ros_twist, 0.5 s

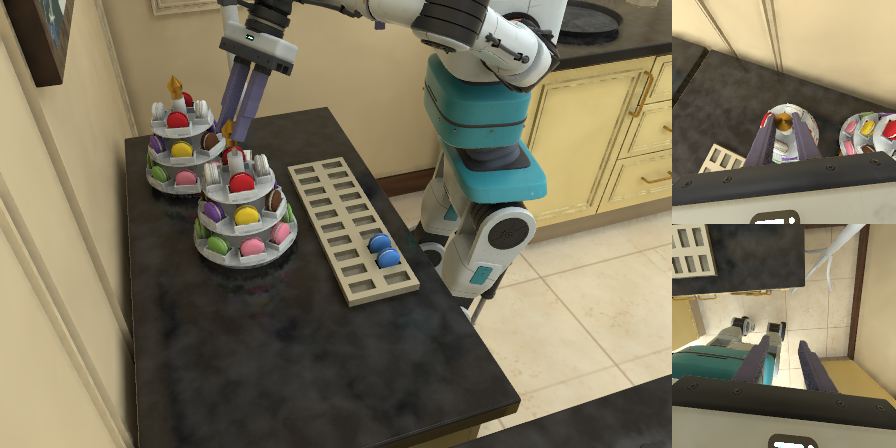R 240 -179 249, 0 0 -100, 0 -100 0, 50. L 569 302 244, 40 36 -84, 67 -74 0, 28. Base. Camera 472 1120 707, -7 -76 -64, -99 10 -1

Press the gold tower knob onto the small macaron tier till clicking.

right_twist: {linear: {x: 0.000, y: 0.000, z: 0.000}, angular: {x: 0.00, y: 0.00, z: 0.00}}
right_gripper: {position: 0.050}
left_twist: {linear: {x: -0.002, y: 0.000, z: -0.016}, angular: {x: 0.00, y: 0.00, z: 0.00}}
left_gripper: {position: 0.000}
cmd_vel: {linear: {x: 0.000, y: 0.000}, angular: {z: 0.000}}
